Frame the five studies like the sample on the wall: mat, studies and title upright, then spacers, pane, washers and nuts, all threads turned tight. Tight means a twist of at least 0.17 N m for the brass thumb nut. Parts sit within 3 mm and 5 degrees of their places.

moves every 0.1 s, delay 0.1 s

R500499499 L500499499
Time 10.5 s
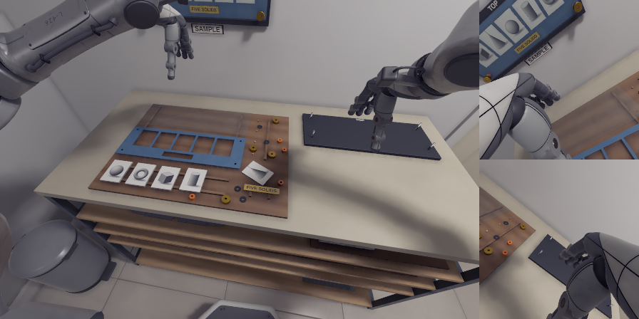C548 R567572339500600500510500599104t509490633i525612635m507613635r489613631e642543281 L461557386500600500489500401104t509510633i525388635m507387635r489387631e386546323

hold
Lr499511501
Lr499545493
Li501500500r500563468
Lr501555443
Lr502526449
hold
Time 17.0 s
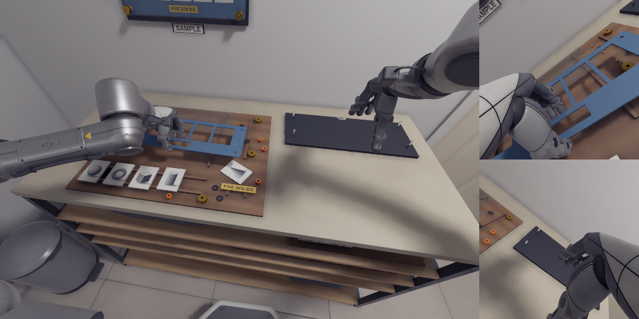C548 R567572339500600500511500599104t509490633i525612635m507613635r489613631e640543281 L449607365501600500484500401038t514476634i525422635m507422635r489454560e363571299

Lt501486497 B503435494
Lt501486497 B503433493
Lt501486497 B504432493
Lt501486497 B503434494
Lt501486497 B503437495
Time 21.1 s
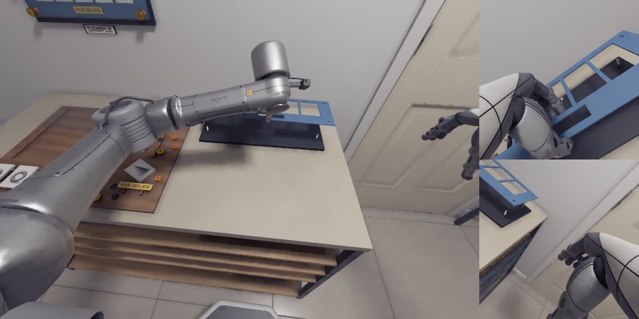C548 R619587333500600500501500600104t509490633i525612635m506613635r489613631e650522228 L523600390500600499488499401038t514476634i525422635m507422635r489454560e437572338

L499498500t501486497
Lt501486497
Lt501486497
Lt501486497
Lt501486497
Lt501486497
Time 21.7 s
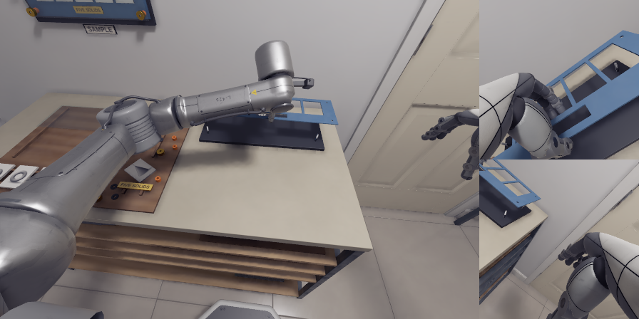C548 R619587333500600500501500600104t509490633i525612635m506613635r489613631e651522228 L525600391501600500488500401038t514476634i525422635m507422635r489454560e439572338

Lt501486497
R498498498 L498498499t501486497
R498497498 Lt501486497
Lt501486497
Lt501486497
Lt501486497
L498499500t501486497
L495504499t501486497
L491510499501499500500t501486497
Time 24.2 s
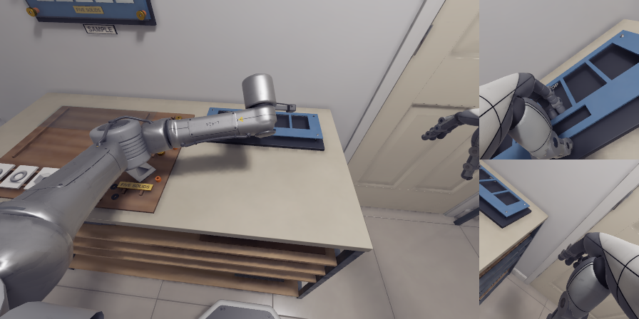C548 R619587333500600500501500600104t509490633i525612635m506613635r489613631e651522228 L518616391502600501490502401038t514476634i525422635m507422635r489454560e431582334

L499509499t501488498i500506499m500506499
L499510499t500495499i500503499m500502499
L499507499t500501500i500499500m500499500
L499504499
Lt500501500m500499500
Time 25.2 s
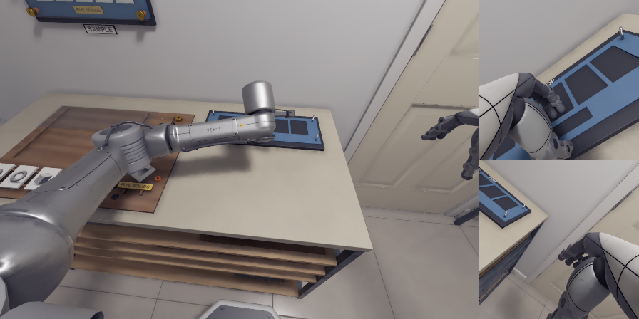C548 R619587333500600500501500600104t509490633i525612635m506613635r489613631e651522228 L518621391502600501490502401048t513481634i526416636m507417635r489454561e431584334

Lt499505500r500501506
L499498500t500501500r500501505
L499492500t500498500r500502505
L499484499
L493474497
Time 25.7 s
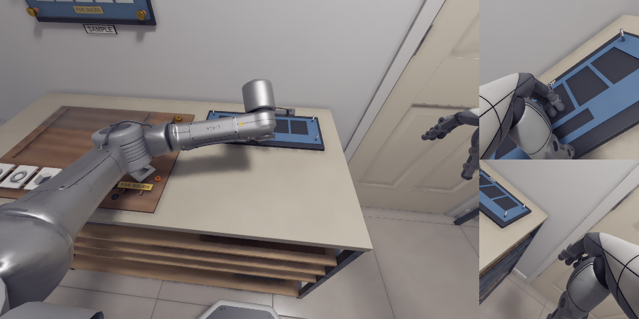C548 R619587333500600500501500600104t509490633i525612635m506613635r489613631e651522228 L518619391502600501490502401054t513485634i526415636m507415635r489456570e431584334

L485466496t500501500i500499500m500498500e488482505
L470471493t499504500i500495500m500495500e474486501
L455484490t499508500i500492500m500492500e460495494
L447495488t498510500i500490500m500490500e453501488
L446498488t498511500i500489500m500489500e452501485
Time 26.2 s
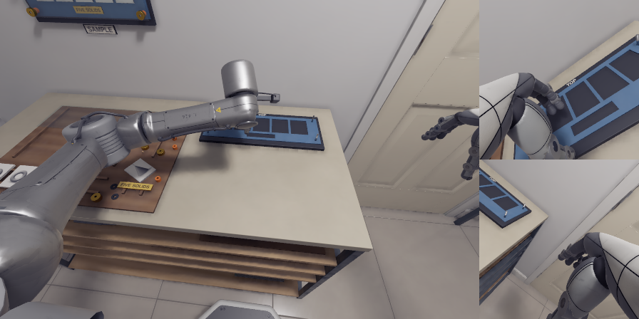C548 R619587333500600500501500600104t509490633i525612635m506613635r489613631e650522228 L503607388502600502490502401065t512489634i526409636m507409635r489457571e420578334

L446500488t498511500i500489500m500489500e453500482
L446500488499500501500i500493500e452498479
L446500487
L446500487
L446500487
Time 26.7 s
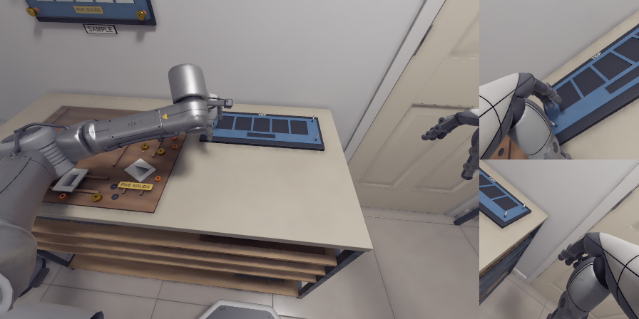C548 R619587333500600500501500600104t509490633i525612635m506613635r489613631e651522228 L476607381501600502490502401089t510502634i526397636m507396635r489457571e394578323

L447500487
L447500486e458485467
L447499486
L447499485
L447500485499500501500
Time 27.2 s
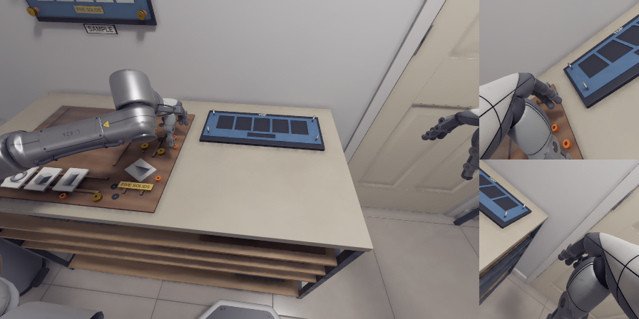C548 R619587333500600500501500600104t509490633i525612635m506613635r489613631e651522228 L448607374501600502490502401090t510502634i526397636m507396635r489457571e370572305

L447500485
L448499484
L448499482
L448499482
L449500481
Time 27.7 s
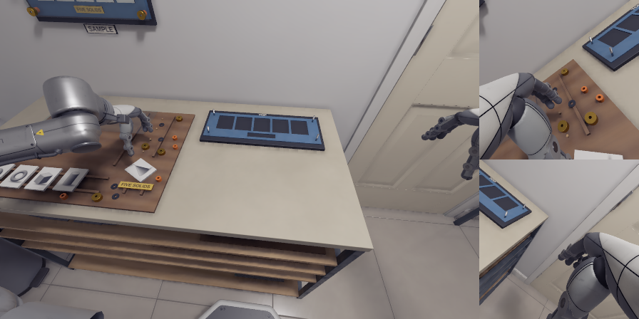C548 R619587333500600500501500600104t509490633i525612635m506613635r489613631e651522228 L420607366500600501490501401090t510502634i526397636m507396635r489457571e353558281

L450500479e491444459
L450499477
L451499476
L453499475
L453499474
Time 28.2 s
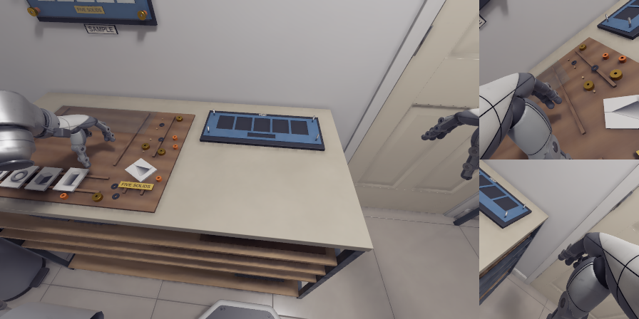C548 R619587333500600500501500600104t509490633i525612635m506613635r489613631e651523229 L394607355500600501490501401090t510502634i526397636m507396635r489457571e350526259

L455503474
L458508474499500500500
L469512481
L484515489
L495511495
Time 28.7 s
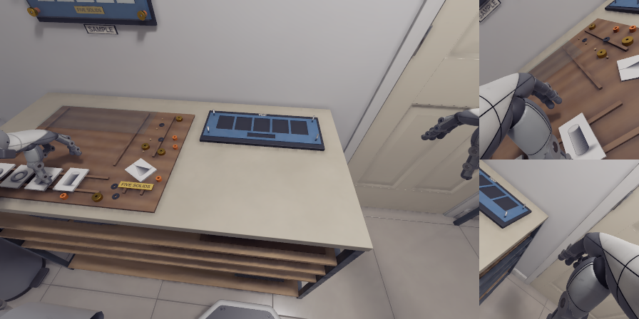C548 R619587334500600500501500600104t509490633i525612635m506613635r489613631e651523229 L374611343500600500490500401090t510502634i526397636m507396635r489457571e356506251

L499504498
hold
hold
hold
L500500499
L501500499
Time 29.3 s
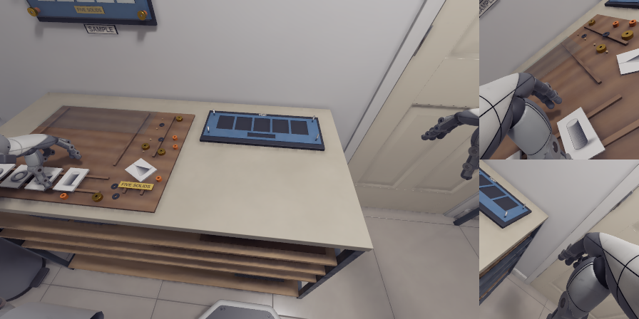C548 R619587334500600500501500600104t509490633i525612635m506613635r489613631e651523229 L373613343500600500490500401090t510502634i526397636m507396635r489457571e355508251

hold
hold
hold
L497505496
L495511493501501500500
L496516494
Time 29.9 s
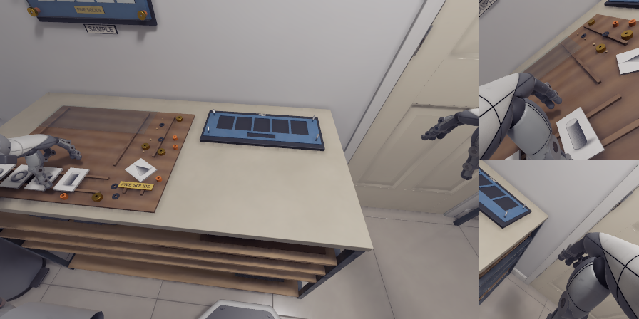C548 R619587334500600500501500600104t509490633i525612635m506613635r489613631e651523229 L373614342500600500490500401090t510502634i526397636m507396635r489457571e355509250

L498518497t500499500i500501500m500502500
L499514498t501496500i500504500m500505500
L500508499t501493500i500508500
L500503498t501491500i500504500m500505500
Lt501496500i500504500m500505500
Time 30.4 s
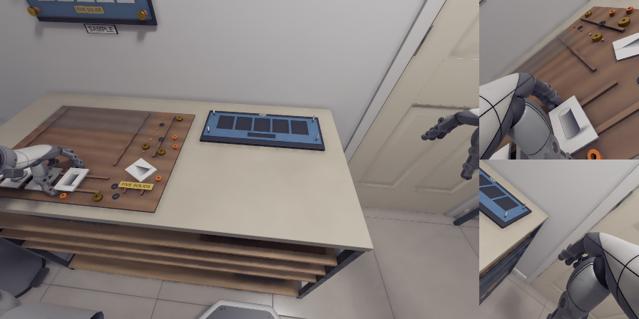C548 R619587333500600500501500600104t509490633i525612635m506613635r489613631e651523229 L372621341500600500489500401082t511498634i526401636m507400635r489457571e352515251

Lt500502500i500499500m500505500
Lt500497500i500502500m500502500
Lt500491500i500503500m500502500r500499497
Lt501487500i499505500r500500497
L500498499t500489500m500504499r500500497
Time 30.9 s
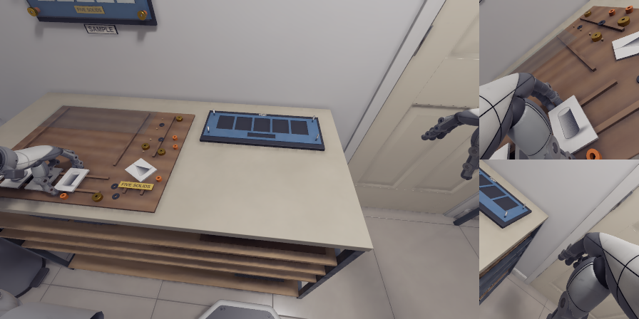C548 R619587333500600500501500600104t509490633i525612635m506613635r489613631e651523229 L372622341500600500489500401077t511496634i526403636m507403635r489457571e352515251

L500491499t500489500i499506500m500506499r500500497
L502481500t500490500r500500497
L510470506500500501500t500489500i500506500r500500497
L521465512t500489500r500499497
L535474520500500502500t500489500r500499497
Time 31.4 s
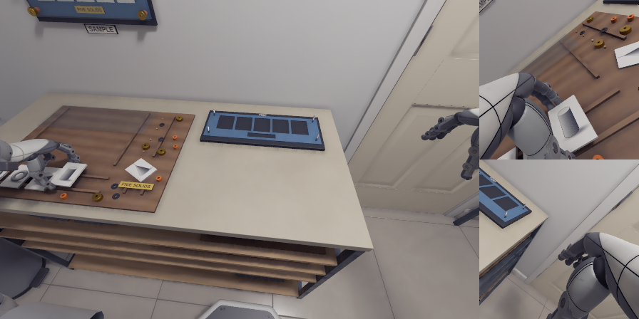C548 R619586334500600500501500600104t509490633i525612635m506613635r489613631e652523229 L373614343500600501489501401076t511495634i525403635m507403635r489456565e354510250

L544486526501500502500t500489500r500499497
L548496528501500502500t500489500r500499497
L549498528t500489500e479573525
L550499526502500501500t500489500r500499499e487581534
L552498525502500502500t500489500r500499499e497577542
